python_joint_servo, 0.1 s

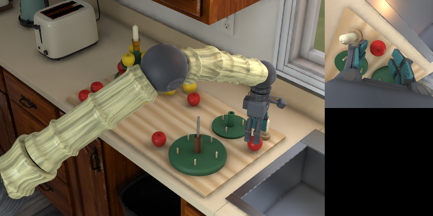R joints 133 34 2 72 -28 -60 73, 835 -597 1000, -1 0 -100, -99 -14 1, 66. Torso joints 636. Camera -479 -1105 2112, 67 45 -59, 55 -84 -2
arm.servo_j([2.314, 0.586, 0.039, 1.257, -0.490, -1.039, 1.273])
arm.gripper.move(0.066)
torso.move(0.636)

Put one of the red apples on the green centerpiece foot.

arm.servo_j([2.304, 0.595, 0.058, 1.250, -0.510, -1.034, 1.283])
torso.move(0.637)
